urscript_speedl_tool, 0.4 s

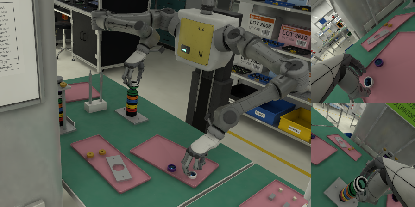R -54 568 1418, 0 100 0, -67 0 -74, 47, tips 13 19 134, 26 81 135, 7 82 135, -11 46 60. L 208 714 965, -1 100 0, 81 0 58, 44, tips 14 -20 134, 26 -81 136, 7 -81 136, -11 -43 71. Base. Camera 755, 4 43 90, 100 -9 0

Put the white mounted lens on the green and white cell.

speedl(in_tool([-0.001, 0.002, 0.039, 0.00, 0.00, 0.00]), a=5) # right
rq_move(176) # right
set_thumb([0.000, 0.000, 0.000]) # right
set_index([0.000, 0.000, 0.000]) # right
set_middle([0.000, 0.000, 0.000]) # right
set_ring([0.000, 0.000, 0.000]) # right
speedl(in_tool([0.005, -0.001, 0.037, 0.00, 0.00, 0.00]), a=5) # left
rq_move(156) # left
set_thumb([0.001, -0.005, 0.000]) # left
set_index([0.000, 0.008, -0.001]) # left
set_middle([-0.001, 0.003, -0.001]) # left
set_ring([0.000, 0.000, 0.000]) # left
set_base([0.000, 0.000, 0.000])
